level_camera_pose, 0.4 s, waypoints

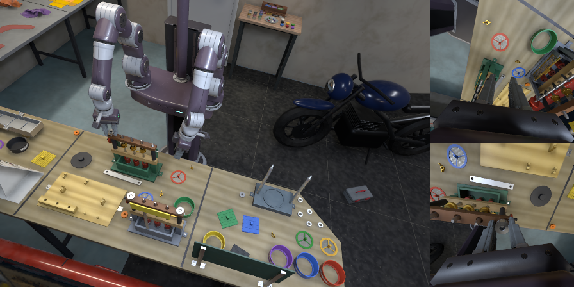R -353 890 756, 0 100 -1, -100 0 -8, 29. L -48 890 669, -26 97 0, 1 0 -100, 30. Base. Camera 1132, 10 77 64, 99 -13 0
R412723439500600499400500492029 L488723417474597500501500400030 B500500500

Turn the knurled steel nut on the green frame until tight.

R412722439501600499411500454044 L488723417473596500501500400030 B500501500
